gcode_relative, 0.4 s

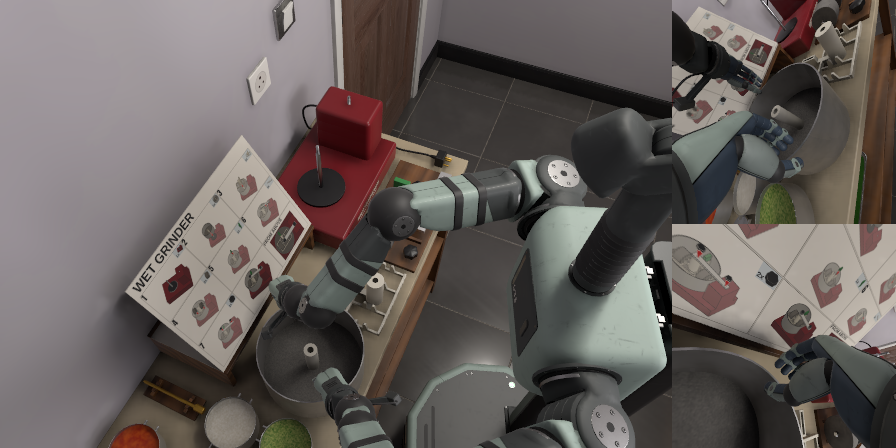R 582 -100 928, 0 -1 -100, 58 -82 0, 21, tips 12 23 104, 18 56 105, 3 57 105, -10 57 102. L 446 89 928, 0 0 -100, -58 82 0, 21, tips 13 -23 104, 18 -56 105, 3 -57 105, -10 -57 102. Base. Camera 373 432 2085, 8 -55 -83, -100 -9 -4

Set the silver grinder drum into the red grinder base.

T1 G91 G1 X0.1 Y0.7 Z-32.0 A0.4 B0.1 C-0.1 S22.0
T2 G91 G1 X0.5 Y0.2 Z-33.1 A0.2 B0.0 C0.2 S21.9
